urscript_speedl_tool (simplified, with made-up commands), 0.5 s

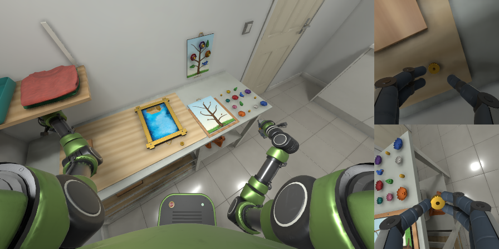R 452 637 410, 27 82 50, 35 40 -85, 15, tips 0 -17 144, 12 16 146, -12 15 145. L -755 672 402, -7 100 0, -100 -7 -1, 36, tips 0 27 145, 12 -26 147, -12 -26 146. Base. Head 0 55. Camera 1538, 0 82 57, 100 0 0

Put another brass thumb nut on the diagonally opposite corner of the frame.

right: speedl(in_tool([0.000, 0.001, 0.000, 0.00, 0.00, 0.00]), a=5)
right: rq_move(255)
right: set_thumb([0.000, 0.000, 0.000])
right: set_index([0.000, 0.000, 0.000])
right: set_middle([0.000, 0.000, 0.000])
left: speedl(in_tool([0.000, -0.004, 0.051, 0.14, 0.00, -0.02]), a=5)
left: rq_move(182)
left: set_thumb([0.000, 0.000, 0.000])
left: set_index([0.000, 0.000, 0.000])
left: set_middle([0.000, 0.000, 0.000])
set_base([0.000, 0.000, 0.000])
set_head([0.00, 0.00])
